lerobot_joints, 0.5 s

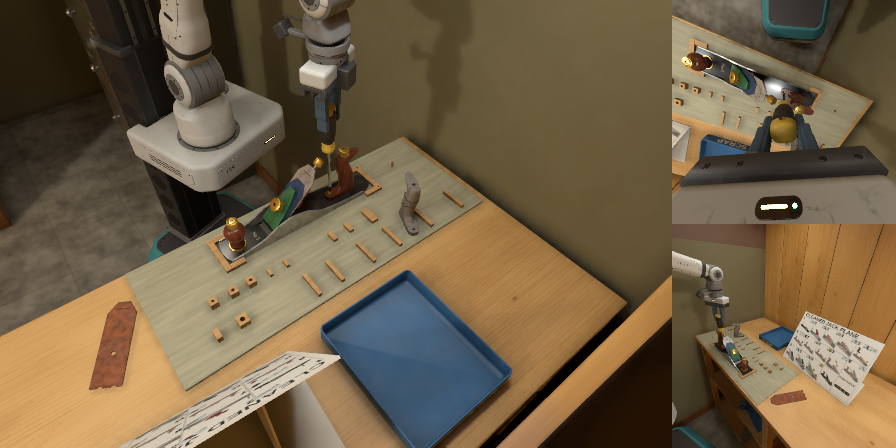R joints 7 5 102 0 72 -16, 497 -53 1033, 0 0 -100, -15 99 0, 31. Torso joints 367. Camera 893 -594 1510, -38 54 -75, 81 58 1
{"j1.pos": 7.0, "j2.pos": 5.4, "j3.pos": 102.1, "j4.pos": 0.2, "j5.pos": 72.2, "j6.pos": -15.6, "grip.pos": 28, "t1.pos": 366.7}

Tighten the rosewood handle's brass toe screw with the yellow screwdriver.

{"j1.pos": 6.9, "j2.pos": 5.6, "j3.pos": 102.0, "j4.pos": 0.0, "j5.pos": 72.2, "j6.pos": 47.0, "grip.pos": 20, "t1.pos": 366.5}
